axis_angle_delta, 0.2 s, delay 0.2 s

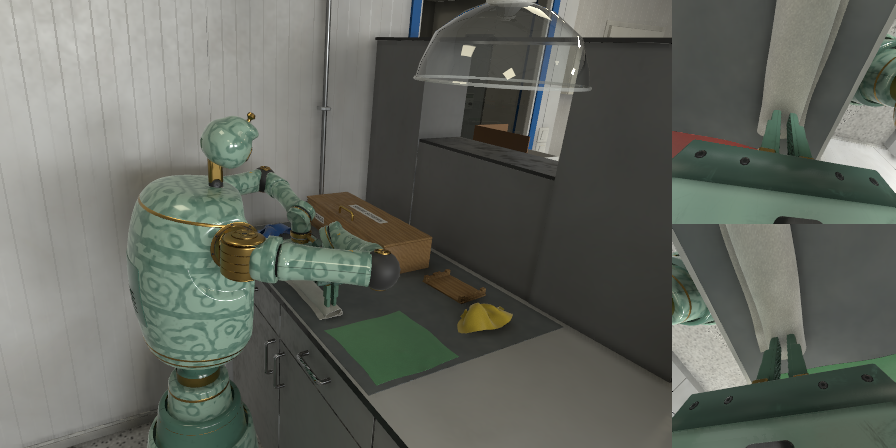R 373 -112 940, -1 0 -100, 100 0 -1, 10. L 370 100 940, 0 0 -100, -100 -2 0, 10. Base. Camera -233 -1199 1644, 46 82 -34, 88 -47 5

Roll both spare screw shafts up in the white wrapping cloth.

right position: -1.2 0.0 -0.2; rotation: -0.21 0.96 -0.17 0.3; gripper: 1.0
left position: -1.2 -0.1 -0.1; rotation: 0.14 0.99 0.04 0.2
base: 0.0 0.0 0.0
